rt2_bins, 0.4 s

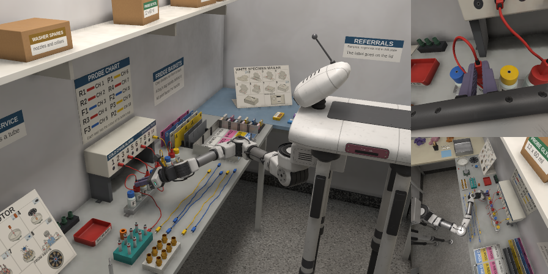R 888 162 966, 89 20 -40, 22 -98 0, 11. Base. Camera 18 1495 1934, 34 -84 -43, -93 -38 0

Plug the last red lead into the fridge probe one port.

0 128 128 128 128 128 128 204 128 128 128
